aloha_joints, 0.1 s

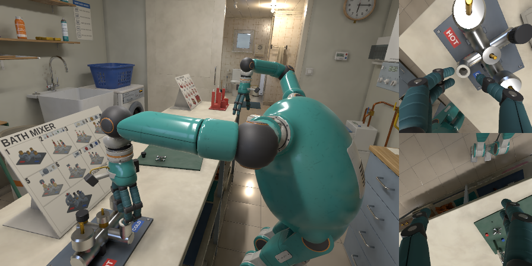R joints 138 93 -81 130 123 -96 -20, 345 -238 201, 0 -1 -100, 4 100 -1, 126, tips 0 -75 146, 12 74 147, -12 74 147. L joints 118 135 -97 98 -77 93 -30, 272 632 106, -4 0 -100, 95 -30 -3, 39, tips 0 28 146, 12 -28 146, -12 -28 147. Torso joints 400. Base. Camera -151 974 501, 50 -80 -33, -84 -54 5
[2.052, 2.352, -1.685, 1.707, -1.352, 1.621, -0.529, 0.31, 0.000, 0.028, 0.146, 0.012, -0.028, 0.146, -0.012, -0.028, 0.147, 2.408, 1.624, -1.411, 2.272, 2.145, -1.684, -0.345, 1.00, 0.000, -0.075, 0.146, 0.012, 0.074, 0.147, -0.012, 0.074, 0.147, 0.400, 0.000, 0.000, 0.000]

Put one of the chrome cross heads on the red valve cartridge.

[2.047, 2.325, -1.597, 1.802, -1.331, 1.678, -0.498, 0.32, 0.000, 0.028, 0.146, 0.012, -0.029, 0.147, -0.012, -0.028, 0.147, 2.408, 1.624, -1.411, 2.271, 2.145, -1.684, -0.346, 1.00, 0.000, -0.075, 0.146, 0.012, 0.074, 0.147, -0.012, 0.074, 0.147, 0.400, 0.000, 0.000, 0.000]
